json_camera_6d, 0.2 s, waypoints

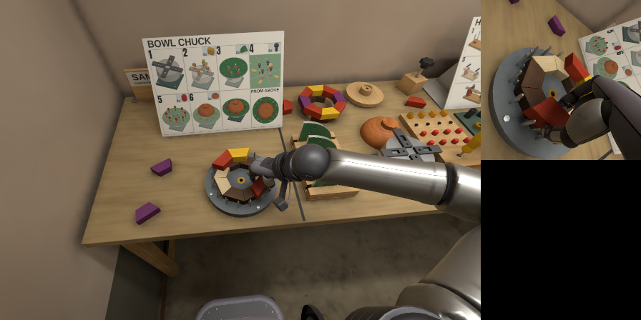R 51 65 603, 0 59 81, -76 -52 39, 17, tips 11 18 104, 12 57 105, 5 38 53, -8 36 47. Base. Head -6 54. Camera 1445, 0 -58 -81
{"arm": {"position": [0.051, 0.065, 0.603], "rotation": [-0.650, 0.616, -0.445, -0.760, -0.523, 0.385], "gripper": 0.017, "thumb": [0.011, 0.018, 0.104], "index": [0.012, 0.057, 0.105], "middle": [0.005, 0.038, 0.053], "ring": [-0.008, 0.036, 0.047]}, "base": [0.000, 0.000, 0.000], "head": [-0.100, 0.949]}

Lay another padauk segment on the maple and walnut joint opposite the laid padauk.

{"arm": {"position": [0.051, 0.065, 0.601], "rotation": [-0.650, 0.616, -0.445, -0.760, -0.523, 0.386], "gripper": 0.003, "thumb": [0.012, 0.020, 0.104], "index": [0.013, 0.055, 0.105], "middle": [0.005, 0.038, 0.053], "ring": [-0.008, 0.036, 0.047]}, "base": [0.000, 0.000, 0.000], "head": [-0.098, 0.949]}
